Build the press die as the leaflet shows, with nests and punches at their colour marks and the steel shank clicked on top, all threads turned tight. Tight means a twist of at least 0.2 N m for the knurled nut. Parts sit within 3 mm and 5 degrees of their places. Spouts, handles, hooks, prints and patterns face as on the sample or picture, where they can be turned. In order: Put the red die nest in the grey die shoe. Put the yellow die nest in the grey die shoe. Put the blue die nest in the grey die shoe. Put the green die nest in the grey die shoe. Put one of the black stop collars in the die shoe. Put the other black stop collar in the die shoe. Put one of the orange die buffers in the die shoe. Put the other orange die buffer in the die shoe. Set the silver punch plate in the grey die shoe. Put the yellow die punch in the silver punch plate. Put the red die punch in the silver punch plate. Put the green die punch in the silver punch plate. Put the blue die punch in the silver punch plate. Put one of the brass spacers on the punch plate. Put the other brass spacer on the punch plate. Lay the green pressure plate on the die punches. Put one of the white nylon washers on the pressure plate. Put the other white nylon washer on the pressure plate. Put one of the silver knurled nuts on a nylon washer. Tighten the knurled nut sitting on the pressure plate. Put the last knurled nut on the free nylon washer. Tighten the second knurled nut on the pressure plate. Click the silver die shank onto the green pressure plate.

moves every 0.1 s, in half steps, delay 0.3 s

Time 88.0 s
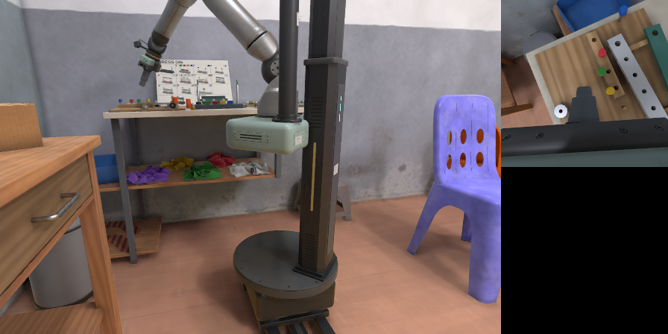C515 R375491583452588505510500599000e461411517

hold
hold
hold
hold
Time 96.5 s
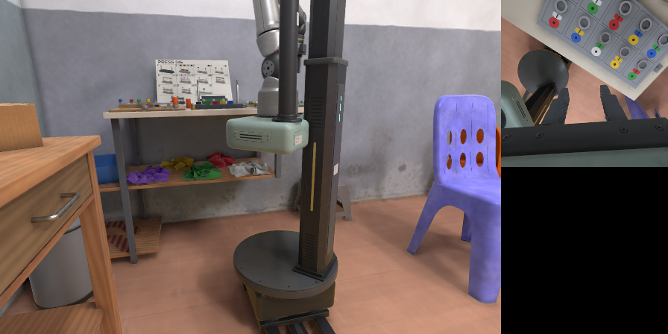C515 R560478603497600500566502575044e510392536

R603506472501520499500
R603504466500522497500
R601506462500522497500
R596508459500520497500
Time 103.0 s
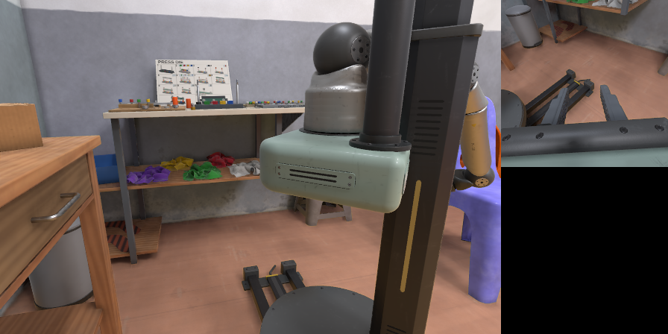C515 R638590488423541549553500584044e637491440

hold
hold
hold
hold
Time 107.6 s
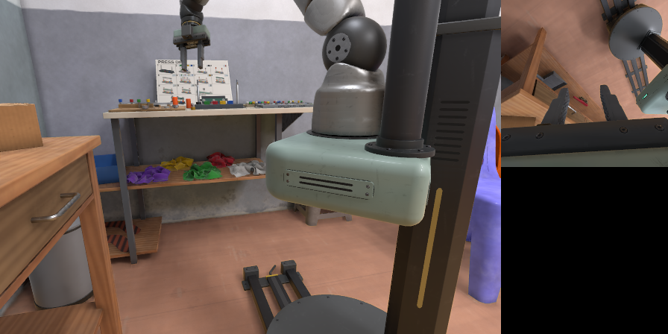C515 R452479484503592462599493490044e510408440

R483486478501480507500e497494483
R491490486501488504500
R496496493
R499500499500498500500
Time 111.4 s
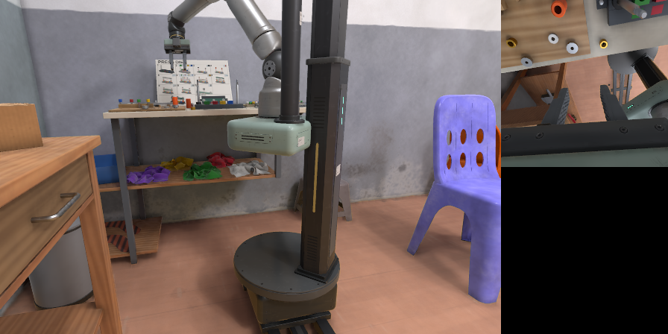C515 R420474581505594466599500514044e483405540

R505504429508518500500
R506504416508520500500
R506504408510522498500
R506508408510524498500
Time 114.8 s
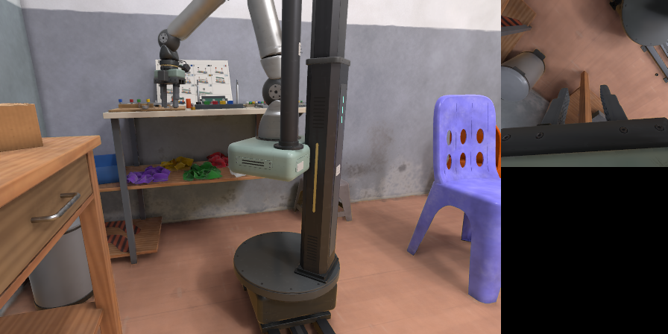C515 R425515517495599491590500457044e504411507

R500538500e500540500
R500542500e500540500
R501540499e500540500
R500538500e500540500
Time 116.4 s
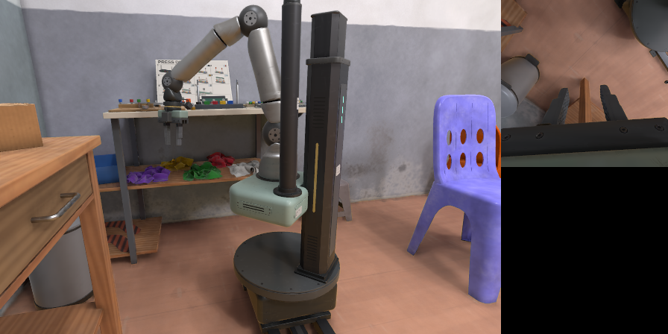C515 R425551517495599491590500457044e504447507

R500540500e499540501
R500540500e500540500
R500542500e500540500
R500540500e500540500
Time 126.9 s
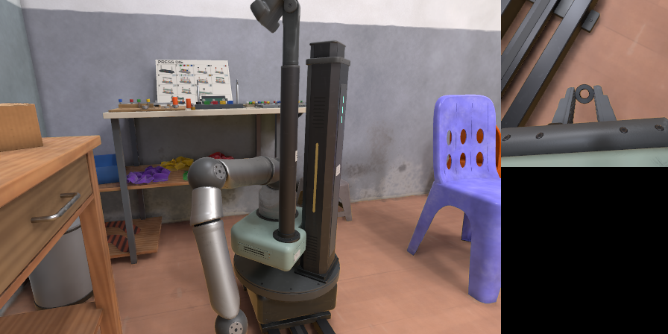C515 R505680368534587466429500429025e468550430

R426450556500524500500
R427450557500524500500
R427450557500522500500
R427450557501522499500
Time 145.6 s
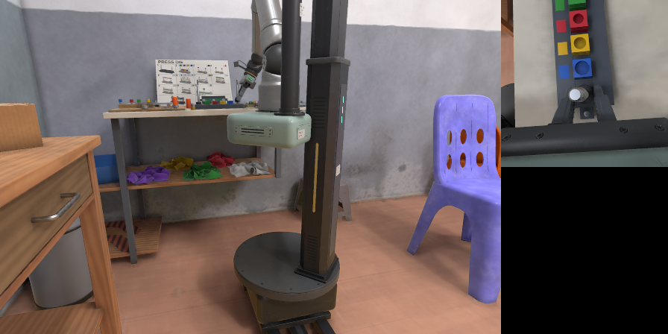C515 R483511616452587488477500597026e514399557

R500500500500500500513
hold
hold
hold
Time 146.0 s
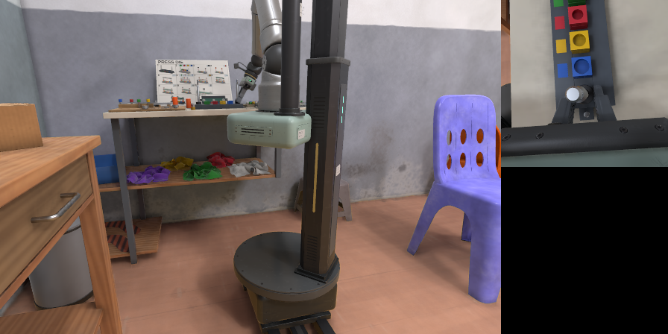C515 R483512616452587489477500597027e514399557

R500494500
R500484500
R500466500501500499500
R500446500501500496500
R501424501503500491500
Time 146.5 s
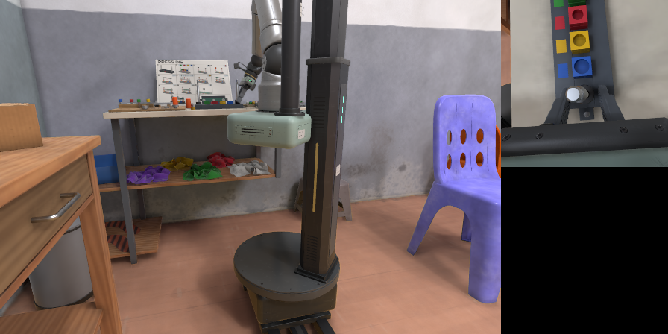C515 R483511616452587489477500597039e514399556

R501406501503500486500
R492398500503500486500
R479400502503500486500
R455418503504498484500
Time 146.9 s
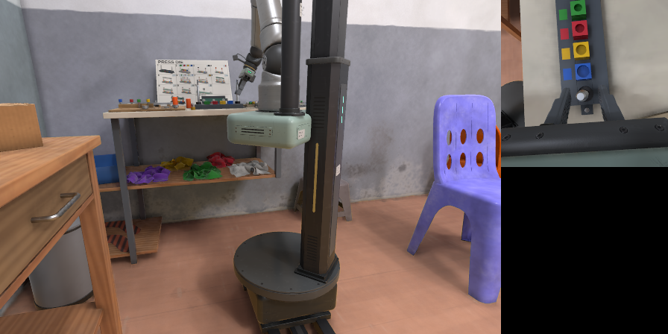C515 R483497616456589490477500597039e514393546

R425444502504498484500
R407478504501500484500
R401512504504500484500
R401532504504500484500
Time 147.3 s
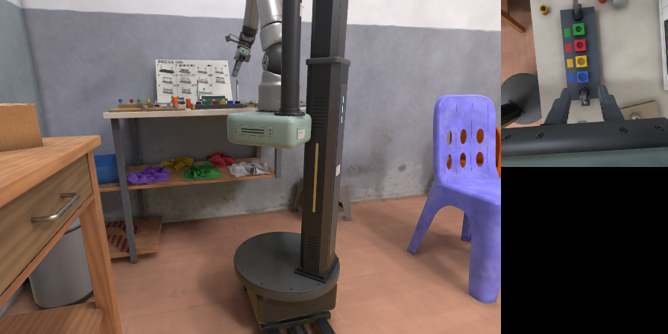C515 R476477617467594493476499597039e510389538

R402540503503500486500
R404546504504500487500
R405548503505500486500
R407548504504500484500
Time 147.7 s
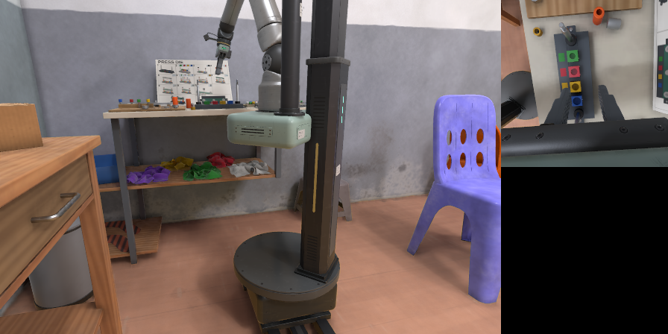C515 R454480618479598494477501597039e498395543

R408552505504500484500
R421552504504500487500
R436550502504500490500
R459542502504498493500
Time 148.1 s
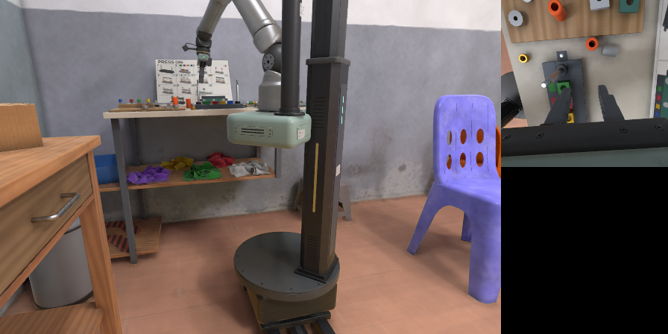C515 R433491619491600497477501597039e481406548

R479532502503498494500
R493518501
R499508501
hold
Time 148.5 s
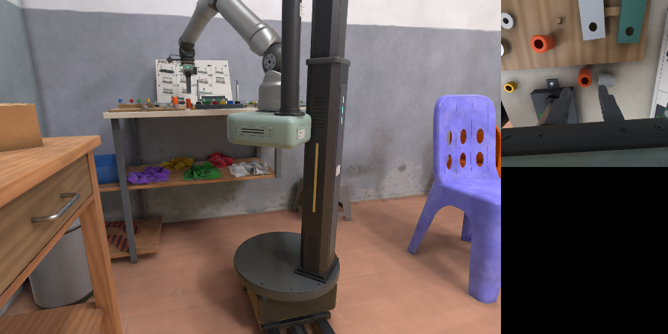C515 R420501619499600500476500597039e472414550

hold
hold
R500506497
R500516497
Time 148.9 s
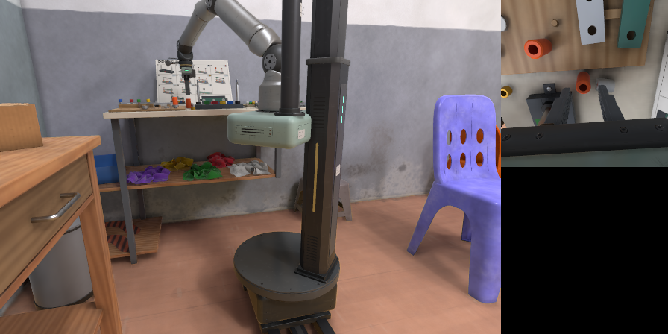C515 R420503619499600500476500597039e471415550

R501526499
R501532499
R500526500
R500518500
R500510500
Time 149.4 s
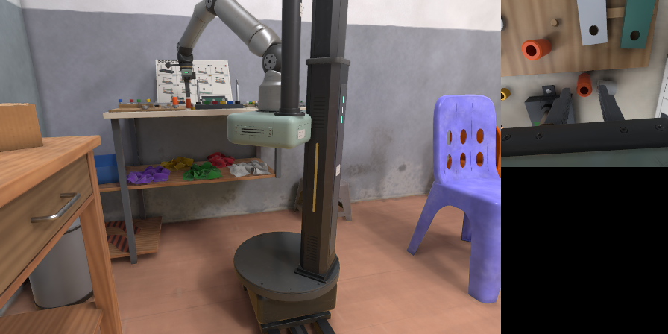C515 R420507619499600500476500597039e470416551

hold
hold
R500500500500500500461
hold
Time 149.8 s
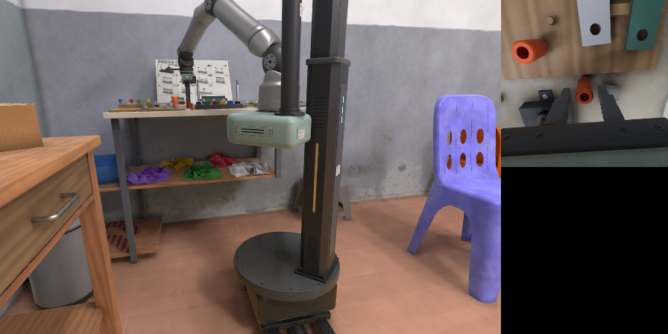C515 R420510619499600500476500597039e470417552

hold
hold
hold
hold
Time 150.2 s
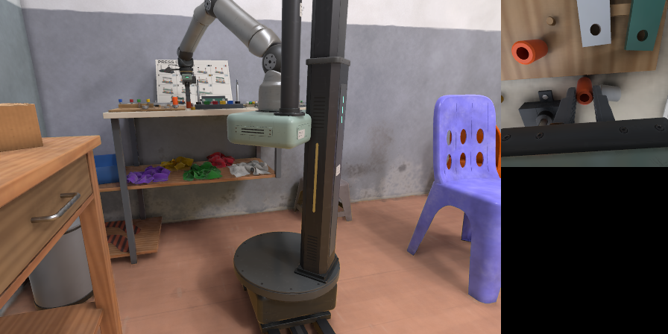C515 R420510619499600500476500597022e470417552

R500490500
R500476500
R500456500
R501436499
R506416494
R513404490499502499500
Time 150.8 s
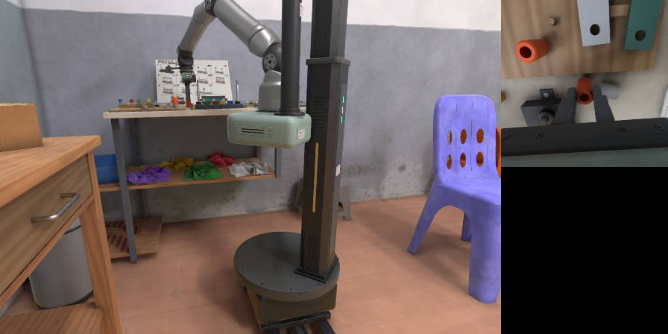C515 R420507619499600500476500597022e471415550

R521402481
R531406474500500500500
R542416463e550446463
R550432454
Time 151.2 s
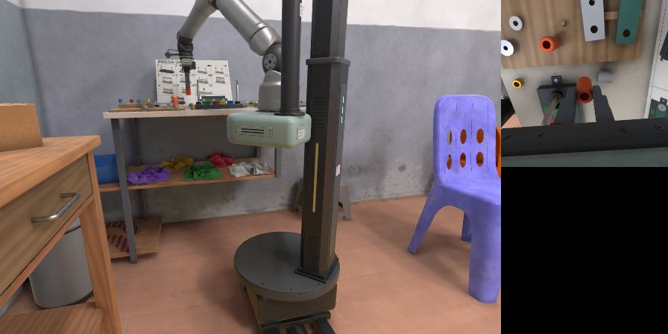C515 R422488617500600500477500597022e476407545

R550462457
R541490464
R522510480
R507516493
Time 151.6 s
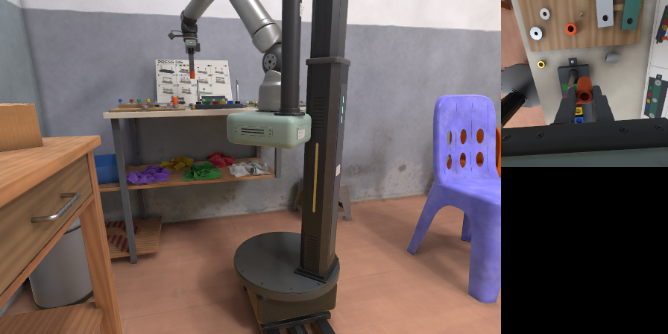C515 R432471608499600500476499597022e487396536

R500512500
R500504500
hold
hold
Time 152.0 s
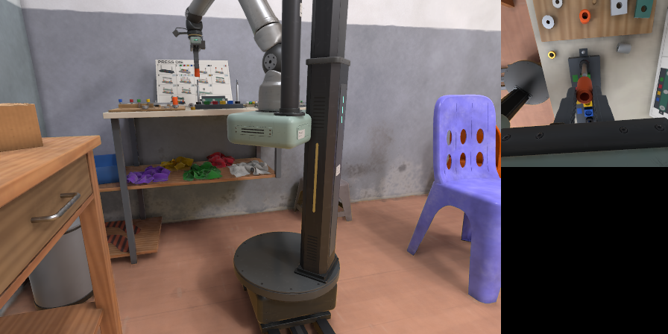C515 R436473605500600500476500597022e489394534

R500506500
R501514501499500501500
R501516501
R500514500
R499518499
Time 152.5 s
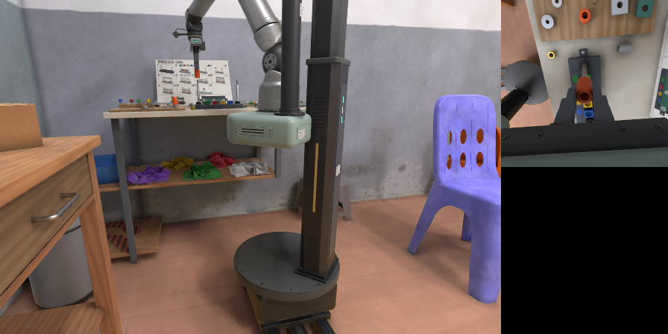C515 R436474605499600500476500597022e489394534

R500524500
R500528500
R500532500
R499536501
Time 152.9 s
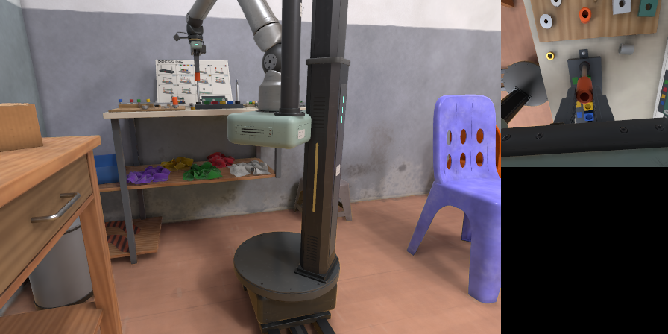C515 R436478605499600499476500597022e488395535

R500542500
R500550500
R500556500
R500556500
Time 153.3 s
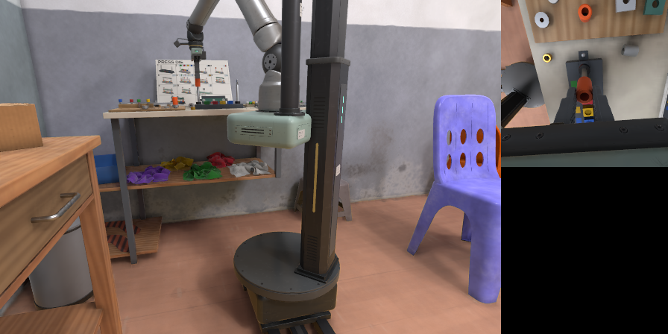C515 R436486605499600499476501597022e486396536

R500548500
R501538499
R500522500
R500510500
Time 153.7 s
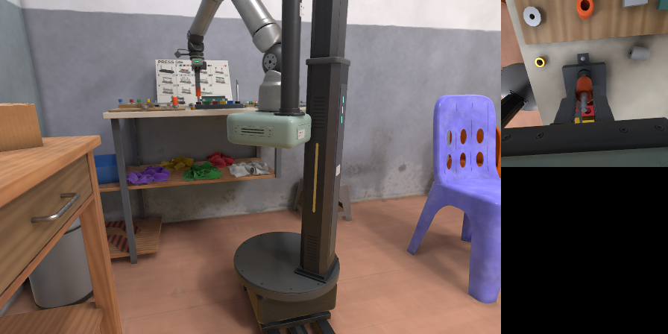C515 R436498605499600499476501597022e483399539

hold
hold
R500496500
R500486500
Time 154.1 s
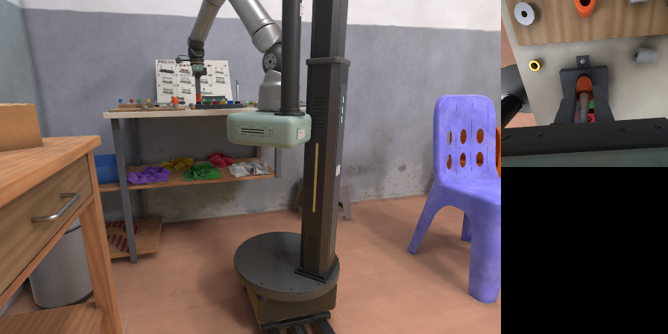C515 R436501605499600499476500597022e482400540

R500472500
R500466500
R500466500
R500466500
R500466500
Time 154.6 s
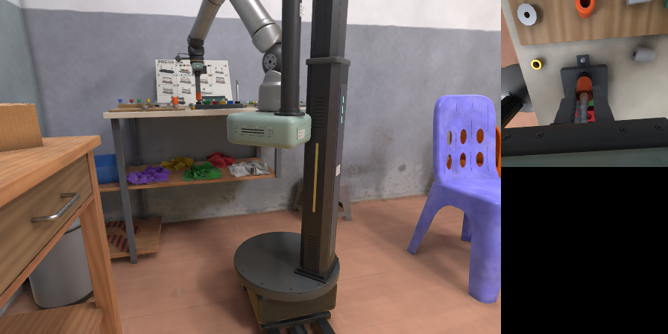C515 R436497605499600499476500597022e484399538

R500464500
R500464500
R500466500
R500468500
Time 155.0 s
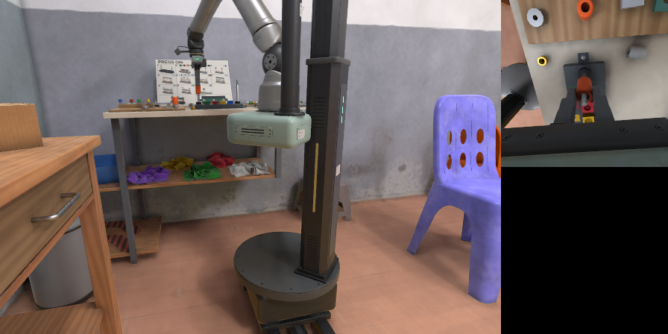C515 R436490605499600499476500597022e486397537

R501466501
R501466501
R500468500
R500472500
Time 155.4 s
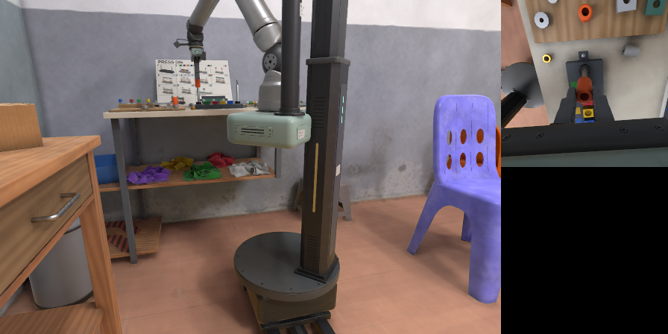C515 R436482605499600499476500597022e487395535

R500478500
hold
hold
R500500500
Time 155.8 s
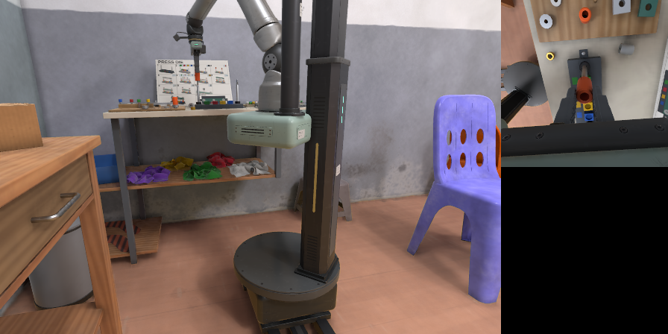C515 R436475605499600499476500597022e489394534

hold
hold
R499504499
R499510499
R500516500501500499500
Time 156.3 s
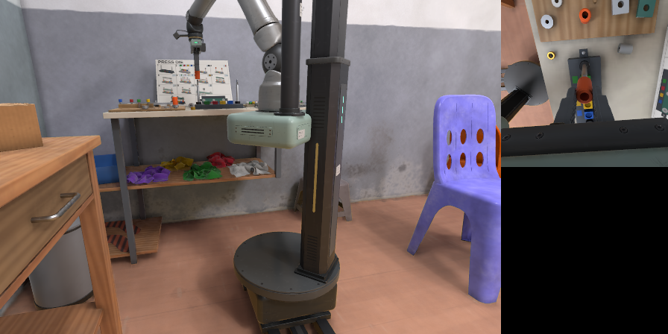C515 R436474605499600499476500597022e489394534

R500522500
R500526500
R500532500
R500536500
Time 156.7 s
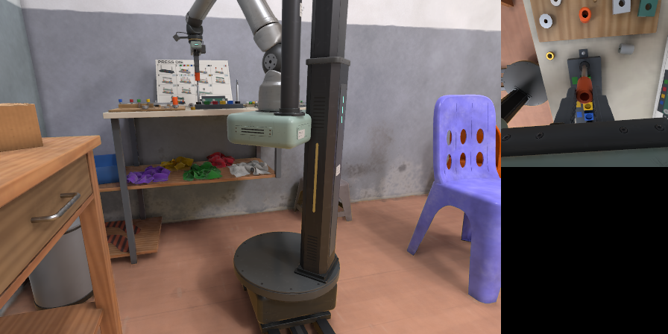C515 R436478605500600500476500597022e488395534

R500540500
R500550500
R500558500
R500558500
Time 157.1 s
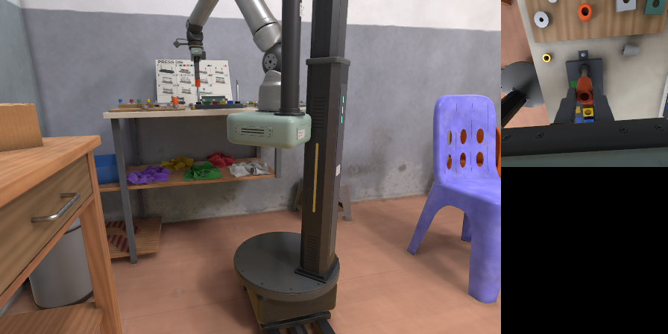C515 R436486605500600500476500597022e486396536

R500552500
R500540500
R500524500
R501512499
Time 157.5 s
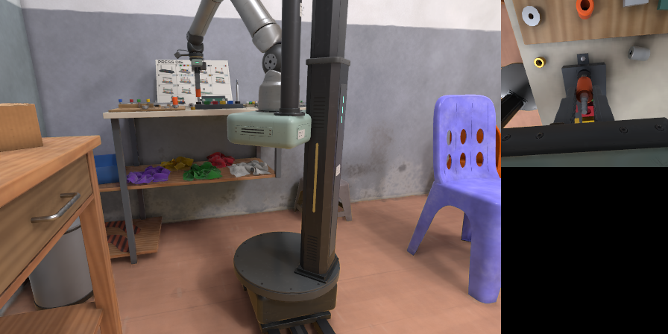C515 R436498605500600500476500597022e483399538

hold
hold
R500502500500500500513
hold
hold
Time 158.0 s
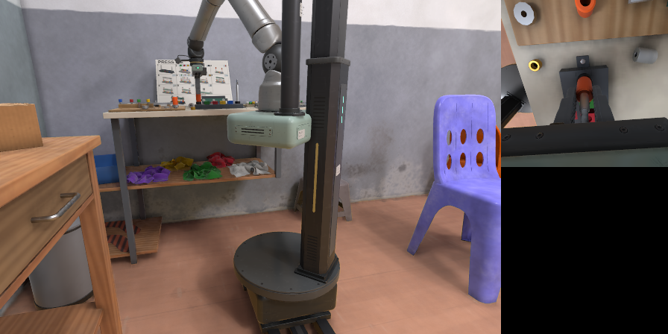C515 R436501605499600500476500597022e482400539

hold
R500496500
R500486500
R497470500500500500504
R493452499
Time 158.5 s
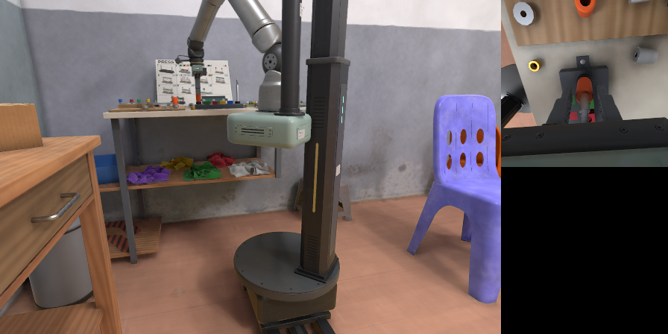C515 R436502605499600500476500597035e482400539

R472452495
R436470491
R411494488
R407510487e452538515
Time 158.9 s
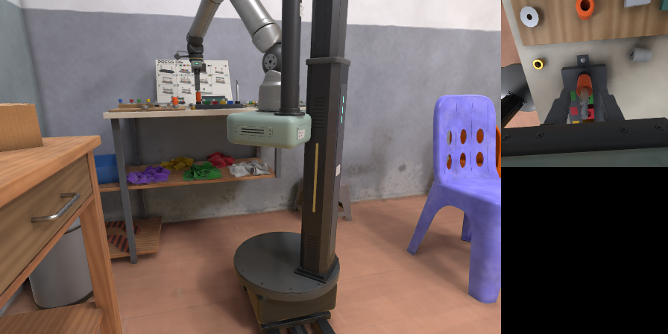C515 R435494604499600500477500597039e483398537

R416524488e454540516
R433534491500500500500e459538513
R457534492
R480528497
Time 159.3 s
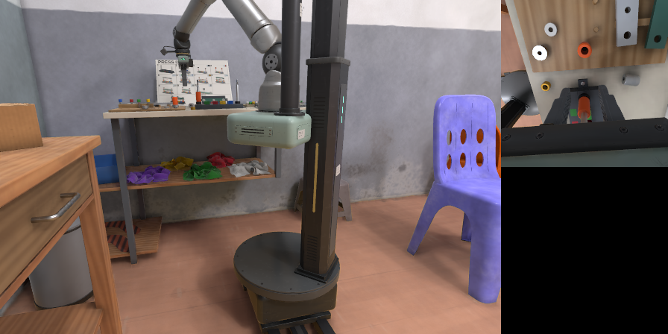C515 R416493602500600500476500597039e473406539

R494518500
hold
hold
hold
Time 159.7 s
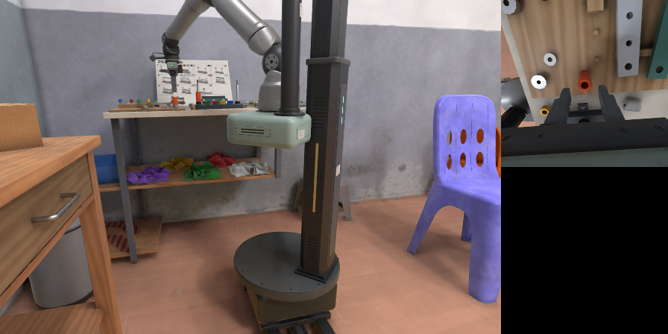C515 R408500601500600500476500597039e468411541

R500508500
R500516500500498500500
R500524500
R501530501
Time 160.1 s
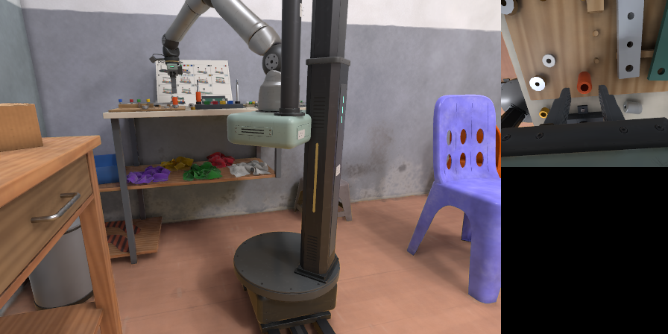C515 R408500601499600500476500597039e468411541

R500526500
R500518500
R501510499
hold
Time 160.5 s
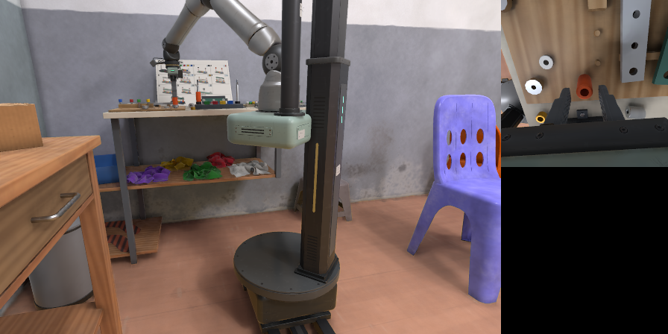C515 R408506601500600500476500597039e467412542

hold
R499500501500500500461
hold
R500500500
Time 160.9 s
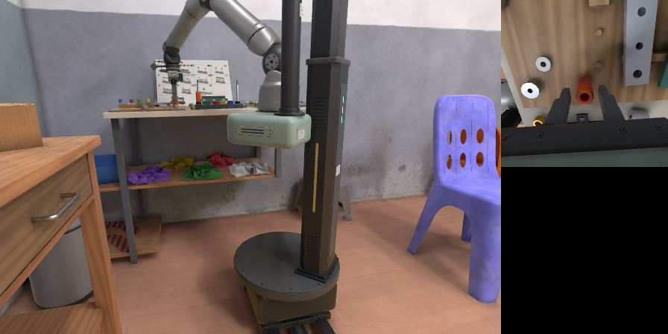C515 R408508601500600500476500597039e467413542

hold
hold
hold
R500490500
R500476500
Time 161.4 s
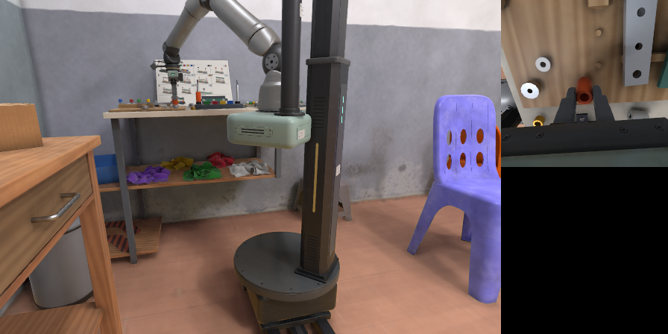C515 R408508601500600500476500597022e467413542

R503454500
R506436500
R514416503
R527406507
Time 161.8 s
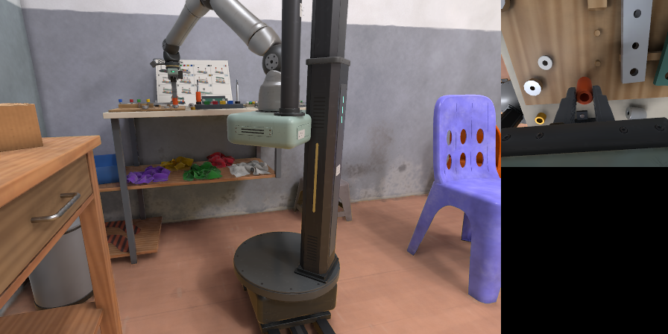C515 R408503601500600500476500597022e468411541

R545408511
R562420513
R579436516
R591452519
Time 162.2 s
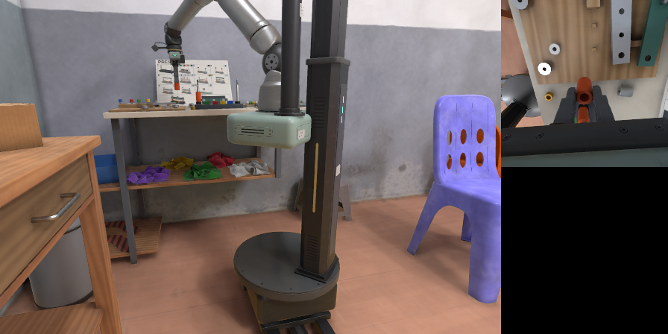C515 R414483602499600500476500597022e475404538

R598466520
R602478521500502500500
R602486521
R604488523
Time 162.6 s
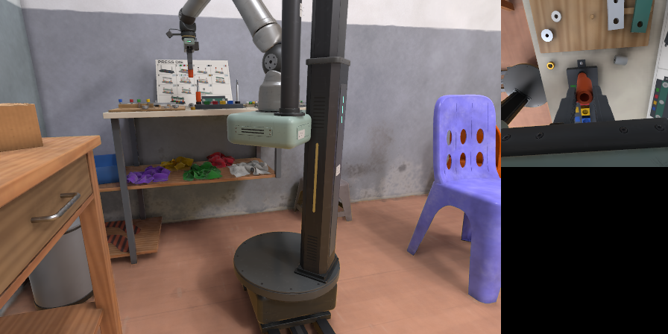C515 R434471606499600500476500597022e487395535

R604488523
R604490523
R602494521
R601500520
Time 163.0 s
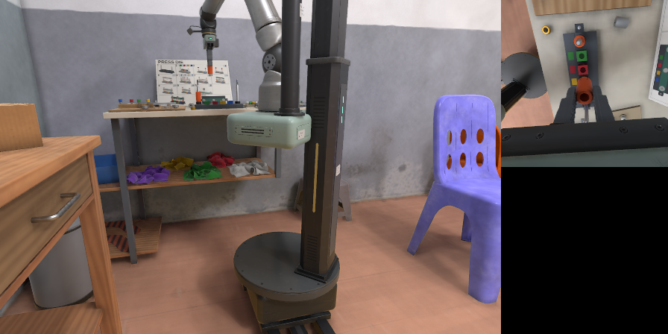C515 R457468611499600500476500597022e498390532

R586510517
R565518513
R534522508
R514522503
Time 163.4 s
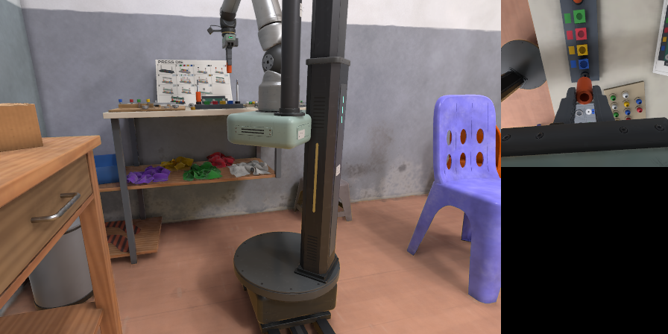C515 R479469615499600500476500597022e506388531

hold
hold
R499500501
hold
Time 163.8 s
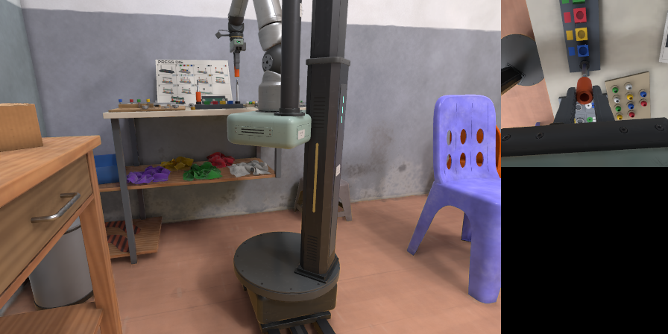C515 R484473616499600500476500597022e506388532

hold
hold
R500508500
R500514500
R500516500
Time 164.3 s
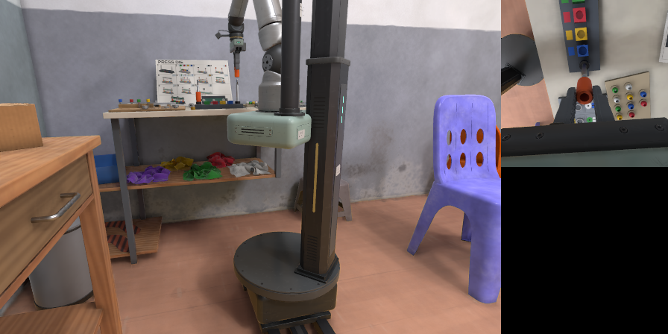C515 R484473616499600500476500597022e506388532

R500516497
R500518500
R500522500
R500528500
